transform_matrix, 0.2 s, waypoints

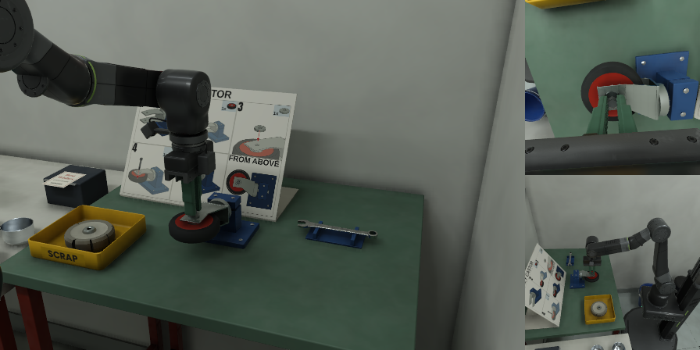R 566 13 108, 0 0 -100, 98 20 0, 12. Base. Camera -78 -539 518, 79 48 -38, 52 -85 0
matrix: -0.200 0.980 -0.001 0.566 0.980 0.200 0.001 0.013 0.001 -0.001 -1.000 0.108; gripper: 0.012
base: 0.000 0.000 0.000

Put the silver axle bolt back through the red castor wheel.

matrix: 0.265 0.964 -0.001 0.565 0.964 -0.265 0.001 0.012 0.000 -0.001 -1.000 0.107; gripper: 0.000
